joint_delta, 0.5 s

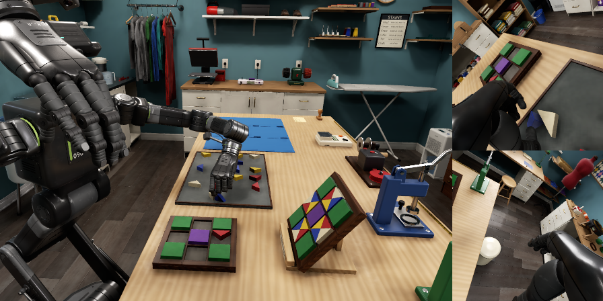R joints 126 45 -76 55 -99 97 -171, 556 -397 417, 0 0 -100, 100 0 0, 96, tips 15 -12 123, 21 106 124, 4 106 125, -13 107 122, -28 104 102. L joints 72 49 -66 94 104 -73 -49, 473 171 35, 1 0 -100, -3 100 0, 19, tips 17 -23 107, 17 -71 108, 6 -44 74, -10 -41 66, -21 -39 59. Torso joints 269. Camera 854 -631 540, -38 85 -36, 91 41 2

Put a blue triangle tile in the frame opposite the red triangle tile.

R499501500501500499500500 L494496484486506508470500t500501500i500500500m500500499r499500499l501500500
